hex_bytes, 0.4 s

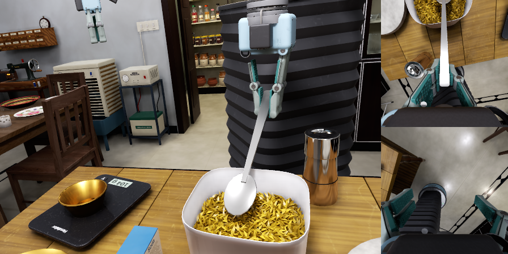R -303 34 982, 0 100 0, -26 0 97, 120. L 119 154 491, -3 100 -5, -88 0 47, 16. Camera 341, -4 35 94, 99 11 0

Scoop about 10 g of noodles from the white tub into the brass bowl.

8008008008008008000007ED7A480B7F274B7B4FF9
